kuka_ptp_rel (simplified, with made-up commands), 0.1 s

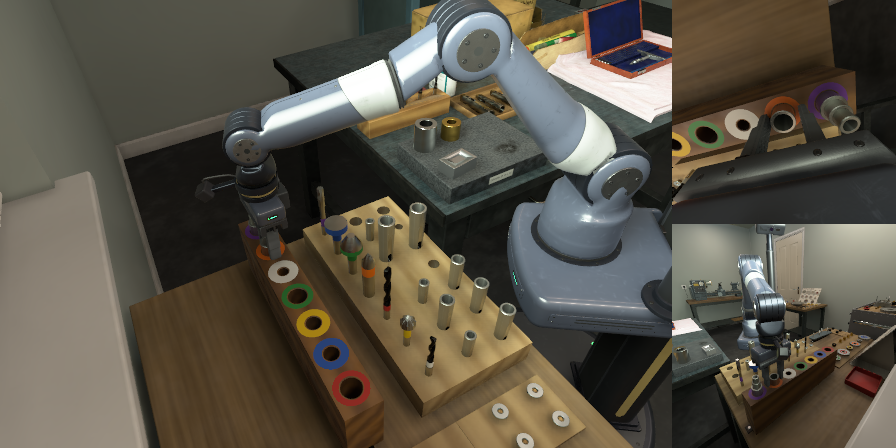R joints -15 53 52 0 74 -21, 633 152 921, 1 0 -100, 58 -81 1, 42. Torso joints 460. Base. Camera 387 722 1506, 15 -73 -67, -99 -15 -6

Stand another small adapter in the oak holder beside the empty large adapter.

PTP_REL {A1 -0.04, A2 -0.43, A3 -0.48, A4 0.00, A5 0.91, A6 0.03}
